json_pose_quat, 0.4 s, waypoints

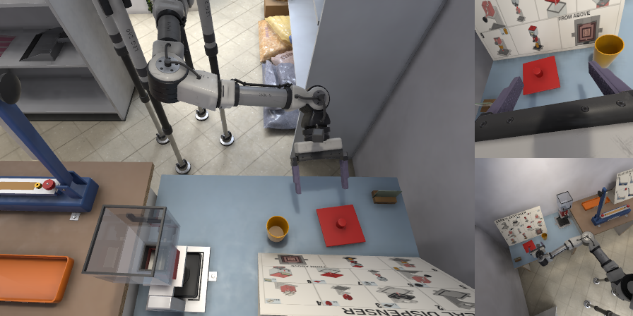R 916 -23 859, 71 -44 -55, -53 -85 -2, 110. Base. Camera 1046 -357 1525, -43 28 -86, 61 79 -5
{"arm": {"position": [0.916, -0.023, 0.859], "rotation": [0.124, 0.846, -0.247, 0.456], "gripper": 0.110}, "base": [0.000, 0.000, 0.000]}

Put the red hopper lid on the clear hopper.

{"arm": {"position": [0.934, 0.024, 0.823], "rotation": [0.118, 0.847, -0.238, 0.461]}}
